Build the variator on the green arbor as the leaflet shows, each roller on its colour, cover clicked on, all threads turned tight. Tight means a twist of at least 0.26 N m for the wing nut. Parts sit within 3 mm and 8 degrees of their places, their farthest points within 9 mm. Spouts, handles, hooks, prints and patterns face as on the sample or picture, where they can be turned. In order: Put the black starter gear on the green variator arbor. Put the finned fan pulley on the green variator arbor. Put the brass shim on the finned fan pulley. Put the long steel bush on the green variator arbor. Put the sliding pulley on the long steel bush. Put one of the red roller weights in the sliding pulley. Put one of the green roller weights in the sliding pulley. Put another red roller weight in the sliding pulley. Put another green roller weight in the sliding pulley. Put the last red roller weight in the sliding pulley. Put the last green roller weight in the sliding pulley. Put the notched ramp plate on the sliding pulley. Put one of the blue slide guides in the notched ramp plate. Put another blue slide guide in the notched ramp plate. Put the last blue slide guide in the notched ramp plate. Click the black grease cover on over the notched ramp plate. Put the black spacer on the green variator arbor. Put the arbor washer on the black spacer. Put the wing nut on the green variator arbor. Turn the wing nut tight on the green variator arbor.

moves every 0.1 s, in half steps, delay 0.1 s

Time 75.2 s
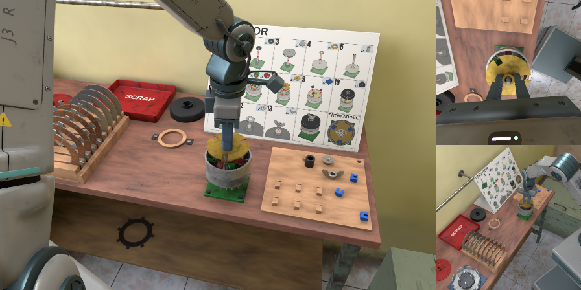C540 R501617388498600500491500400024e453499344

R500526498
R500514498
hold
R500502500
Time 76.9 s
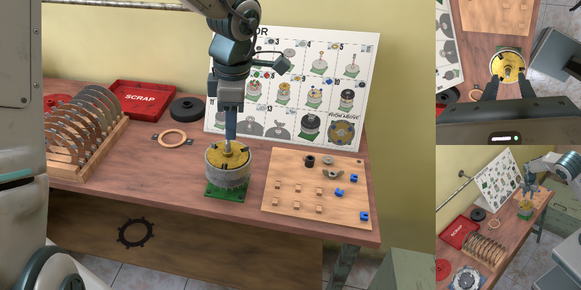C540 R506603386498600501491501400039e455493337

R611520456498510500500
R613538456500510500500e568534530
R613546456500510500500
R609552456500510498500
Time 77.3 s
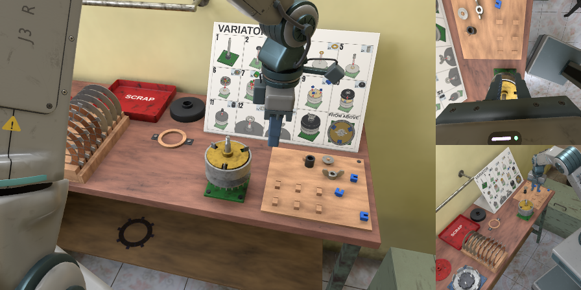C540 R529607377498600501484500401026e469500342

R608556457500512498500
R608560457502512498500
R606564459502510498500
R602566459500510500500
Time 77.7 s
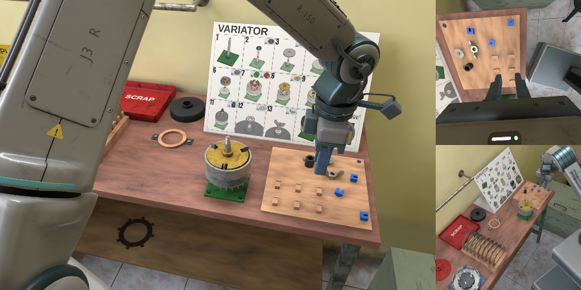C540 R551619369499600501476501403026e487510346

R594566462500508500500
R575560471e565560504
R552548480502502498500
R525526491
